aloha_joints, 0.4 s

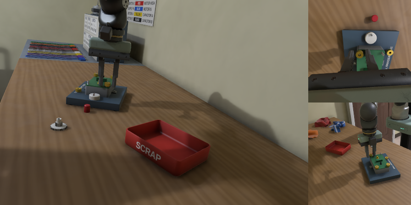R joints -11 53 28 70 -25 63 -32, 620 286 71, 0 0 -100, -95 31 0, 27. Torso joints 452. Camera 449 -385 256, 42 85 -32, 91 -40 14
[-0.187, 0.922, 0.493, 1.220, -0.436, 1.098, -0.550, 0.24, 0.452]

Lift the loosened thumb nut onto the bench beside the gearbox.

[-0.295, 0.887, 0.286, 1.220, -0.248, 1.067, 0.291, 0.24, 0.452]
